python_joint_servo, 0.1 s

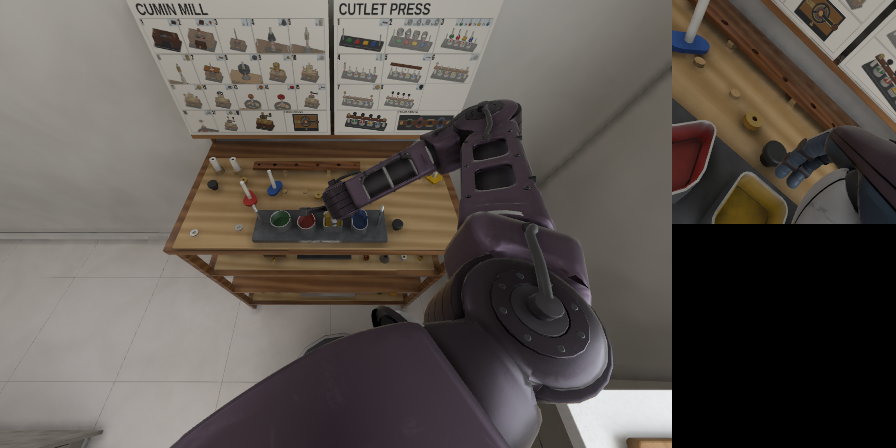R joints 85 56 -119 127 32 -80 118, 434 -217 89, 0 2 -100, 87 -50 -1, 54, tips 13 6 105, 20 72 106, 6 72 106, -9 34 55, -18 33 49. Torso joints 762. Base. Head -30 57. Camera 112 -37 609, 47 -27 -84, -50 -87 0
arm.servo_j([1.490, 0.970, -2.070, 2.211, 0.550, -1.393, 2.051])
arm.gripper.move(0.054)
arm.move_thumb(0.013, 0.006, 0.105)
arm.move_index(0.020, 0.072, 0.106)
arm.move_middle(0.006, 0.072, 0.106)
arm.move_ring(-0.009, 0.034, 0.055)
arm.move_little(-0.018, 0.033, 0.049)
torso.move(0.762)
base.move(0.000, 0.000, 0.000)
head.move(-0.520, 0.999)

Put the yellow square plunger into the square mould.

arm.servo_j([1.561, 1.078, -2.074, 2.237, 0.582, -1.347, 1.949])
arm.gripper.move(0.045)
arm.move_thumb(0.013, 0.011, 0.105)
arm.move_index(0.020, 0.069, 0.105)
arm.move_middle(0.006, 0.067, 0.105)
arm.move_ring(-0.009, 0.033, 0.055)
arm.move_little(-0.018, 0.033, 0.050)
